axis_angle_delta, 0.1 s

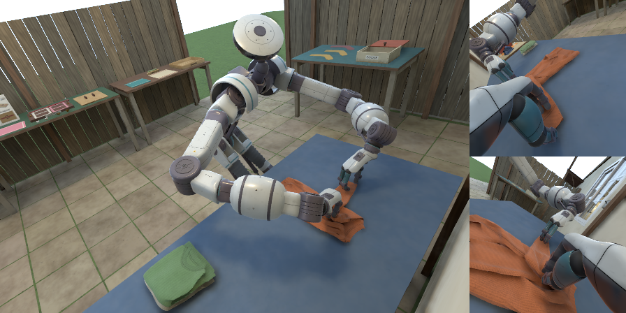R 634 -419 39, 6 26 -96, 28 92 26, 0, tips 21 48 154, 28 66 156, 5 60 154. L 665 -192 24, 0 0 -100, 51 86 0, 45, tips 21 -25 153, 30 -91 154, 6 -91 154. Base. Camera 787 -1140 828, -52 65 -56, 83 54 -15

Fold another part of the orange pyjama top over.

right position: 0.0 0.0 0.0; thumb: 0.4 3.2 -1.3; index: 0.0 -2.4 -1.0; middle: 0.1 -0.9 -0.4
left position: 0.0 0.0 -0.1; thumb: 0.0 0.0 0.0; index: 0.0 0.0 0.0; middle: 0.0 -0.1 0.0
base: 0.0 0.0 0.0
